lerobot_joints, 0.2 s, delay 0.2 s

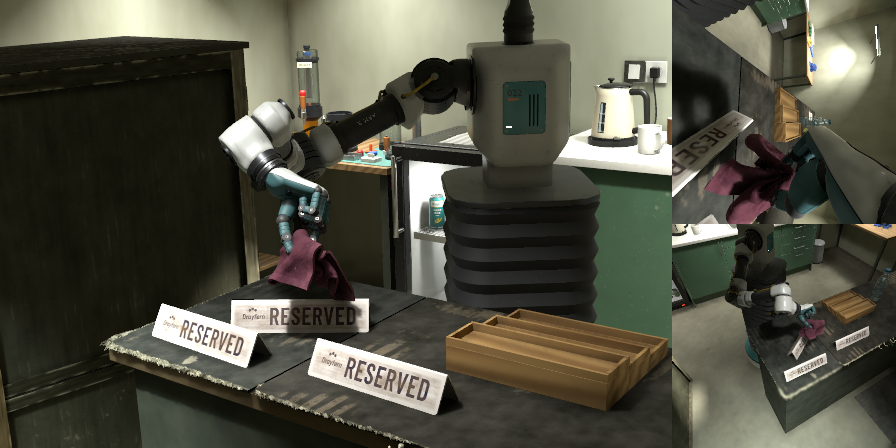R joints 27 61 92 100 -81 -99, 513 -428 156, 64 4 -77, -7 100 -1, 15, tips 14 16 124, 18 48 125, 6 45 63, -10 43 56, -22 42 51. Torso joints 441. Base. Camera 2018 -306 600, -96 -5 -26, -4 100 -5
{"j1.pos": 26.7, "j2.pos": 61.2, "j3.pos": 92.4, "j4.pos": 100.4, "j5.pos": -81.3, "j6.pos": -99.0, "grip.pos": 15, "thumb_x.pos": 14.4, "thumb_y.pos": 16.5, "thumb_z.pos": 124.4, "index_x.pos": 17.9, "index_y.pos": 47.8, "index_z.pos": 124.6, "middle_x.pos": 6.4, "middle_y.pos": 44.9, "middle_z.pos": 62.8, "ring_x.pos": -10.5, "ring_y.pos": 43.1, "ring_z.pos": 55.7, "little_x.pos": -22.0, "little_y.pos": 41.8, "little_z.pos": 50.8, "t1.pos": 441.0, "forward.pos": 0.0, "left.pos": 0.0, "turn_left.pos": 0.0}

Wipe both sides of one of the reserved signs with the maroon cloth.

{"j1.pos": 26.0, "j2.pos": 62.4, "j3.pos": 92.1, "j4.pos": 101.9, "j5.pos": -80.6, "j6.pos": -99.9, "grip.pos": 0, "thumb_x.pos": 16.0, "thumb_y.pos": 35.8, "thumb_z.pos": 120.5, "index_x.pos": 20.3, "index_y.pos": 30.2, "index_z.pos": 116.0, "middle_x.pos": 6.4, "middle_y.pos": 44.7, "middle_z.pos": 62.8, "ring_x.pos": -10.7, "ring_y.pos": 43.4, "ring_z.pos": 55.5, "little_x.pos": -21.3, "little_y.pos": 41.0, "little_z.pos": 51.5, "t1.pos": 441.0, "forward.pos": 52.3, "left.pos": 48.0, "turn_left.pos": 3.0}
